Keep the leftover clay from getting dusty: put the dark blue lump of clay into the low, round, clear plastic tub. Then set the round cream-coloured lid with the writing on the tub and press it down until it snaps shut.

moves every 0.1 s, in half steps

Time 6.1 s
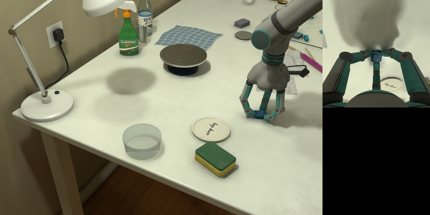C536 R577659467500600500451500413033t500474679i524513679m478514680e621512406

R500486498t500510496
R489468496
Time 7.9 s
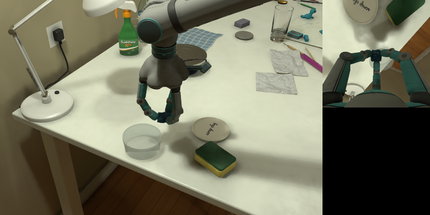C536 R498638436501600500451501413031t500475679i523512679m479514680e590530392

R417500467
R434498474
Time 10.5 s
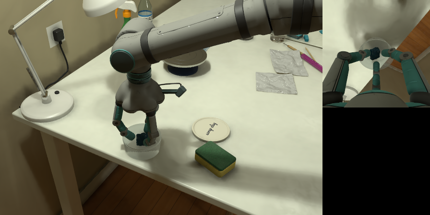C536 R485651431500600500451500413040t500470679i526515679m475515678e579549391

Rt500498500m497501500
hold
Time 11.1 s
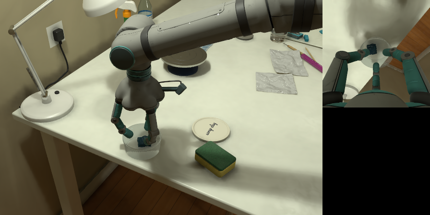C536 R485649431500600500451500413045t500468678i528516679m472516678e579548391

R500470500
R500474500
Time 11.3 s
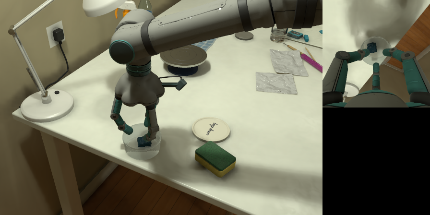C536 R485645431500600500451500413045t500468678i528516679m472516678e580546391

R502482500
R502492500
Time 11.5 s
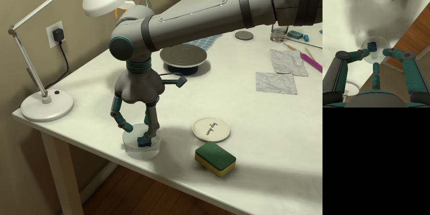C536 R485644431500600500451500413045t500468678i528516679m472516678e580545391

R500496500
hold
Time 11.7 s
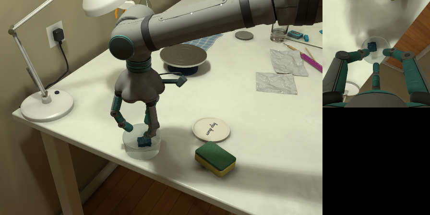C536 R485644431500600500451500413045t500468678i528516679m472516678e580545391

hold
R509492504t500493500i506503500m494504500
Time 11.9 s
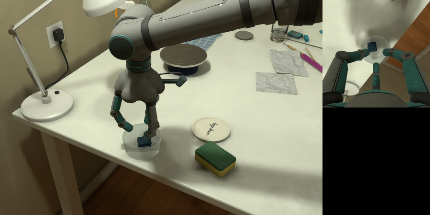C536 R485644431500600500451500413045t500468678i528516679m472516678e580545391

R522484508t500481500i516509500m484509500
R546480518500498500500t500471500i526515500m475515500
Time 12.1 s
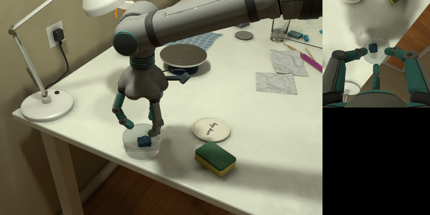C536 R488642432500600500451500413066t500456679i536521679m463521679e582542391

R570482526t500465500i531518500m469518500
R587484533500498500500
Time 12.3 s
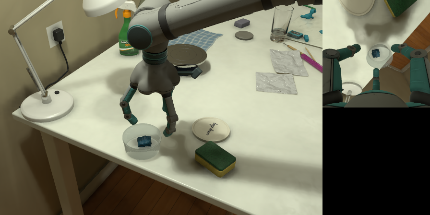C536 R497640436500600500452500412110t500434679i555532679m445532679e586535392

R594490534500498500500
R596496537500498500500t500496500m495503500
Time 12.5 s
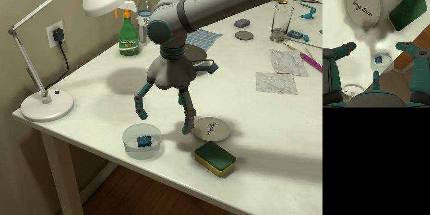C536 R507639440499600500453499412126t500426679i563536679m437536679e593527393

R596498535500496498500
R596502535
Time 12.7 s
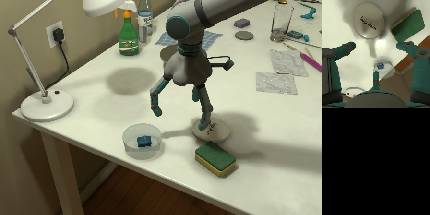C536 R518639443499600500454499411128t500426679i563536679m436537679e599521394

R592506534502498498500
R581510530
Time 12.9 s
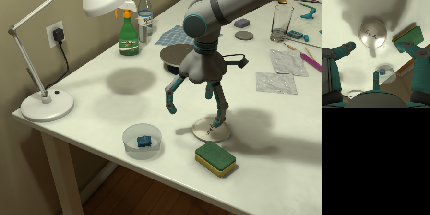C536 R528640447499600500454500411128t500426679i564536679m436537679e604517395

R566514525500498498500
R542516517
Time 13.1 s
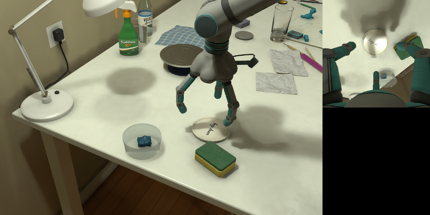C536 R534642449500600500455499411128t500426679i564536679m436537679e608515396

R522514508
R509508502
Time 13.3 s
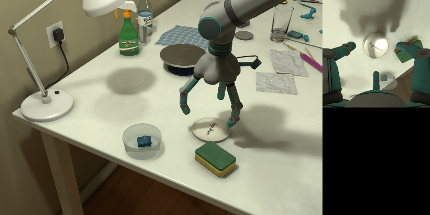C536 R536643450500600500455500411128t500426679i564536679m436537679e608515396

hold
hold
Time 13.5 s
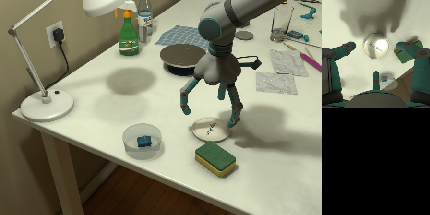C536 R536643450500600500455500411128t500426679i564536679m436537679e608515396

hold
R500510500t500503500i497498500m503498500
R500524500t500509500i490494500m510494500
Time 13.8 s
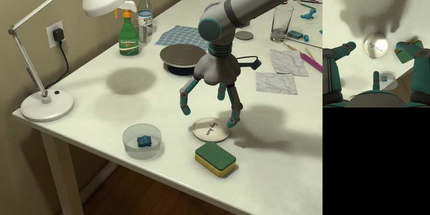C536 R536644450500600500455500411127t500426679i563536679m436537679e608515397

R500540500t500504500i495497500m505497500
R500546500t500499500i501501500m499501500
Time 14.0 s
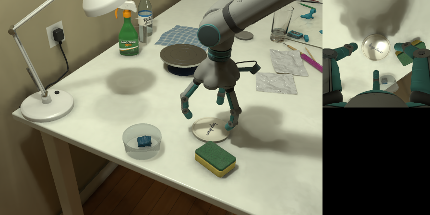C536 R536648450500600500455500411114t500432679i557533679m442533679e606517397

R502548500i505503500
R500542500
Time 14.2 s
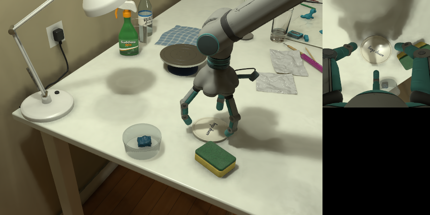C536 R536654450500600500455500411121t500429679i560535679m439535679e604520398

R500534500
R500526500
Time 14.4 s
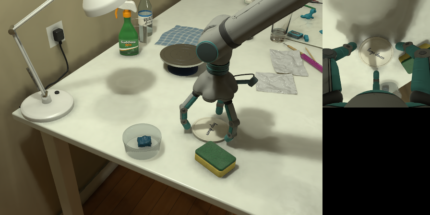C536 R536658450500600500455500411123t500428679i562535679m438536679e603522399

R500516500
R500510500
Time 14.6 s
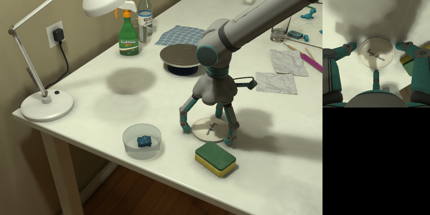C536 R536660450500600500455500411123t500428679i562535679m438536679e602522399

hold
hold
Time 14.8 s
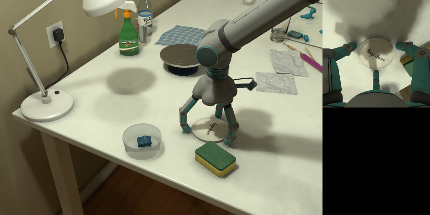C536 R536660450500600500455500411123t500428679i562535679m438536679e602523399

Rt500505500i496498500m504497500
hold
Rt500505500i495498500
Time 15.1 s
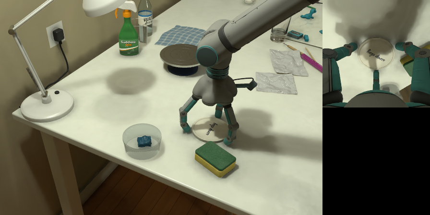C536 R536660450500600500455500411118t500432679i560535679m440535679e602523399

Rt500505500i495498500m504497500
Rt500505500i495498500m505498500
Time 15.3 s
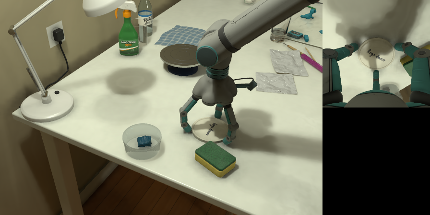C536 R536660450500600500455500411115t500434679i559534679m441534679e602523399

Rt500505500i496497500m505498500
Rt500501500i499499500m501500500
Rt500503500i495497500m504497500
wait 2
R502500500i496497500
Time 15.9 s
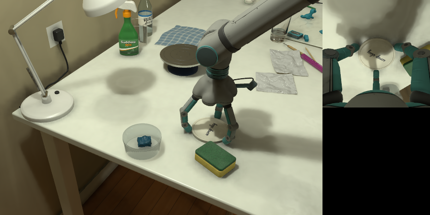C536 R536660450500600500455500411111t500436679i557534679m443533679e602523399

R502494500
R500486500500498500500
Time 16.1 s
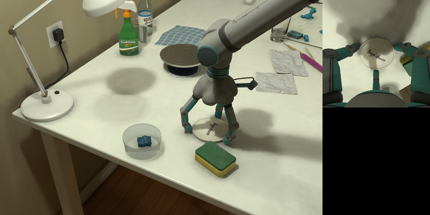C536 R536659450500600500455500411111t500436679i557533679m443532679e602522399

R492470499
R485458495498500500500
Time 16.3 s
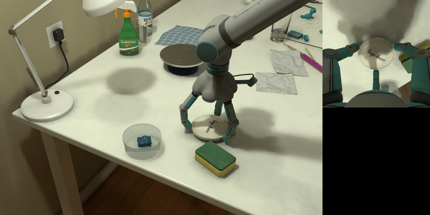C536 R535656450500600500456499410111t500436679i557533679m443532679e603521399

R468448490
R448446483496500501500
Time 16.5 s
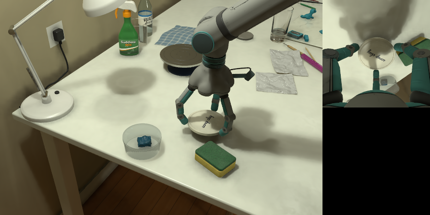C536 R530650448499600499456499410111t500436679i557533679m443532679e604520398

R429452477
R413462471496500501500
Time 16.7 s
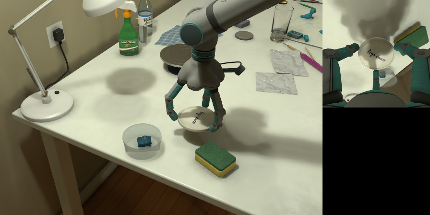C536 R522645445499600498456497410111t500436679i557533679m443532679e602521397

R404476467
R400484466496500503500
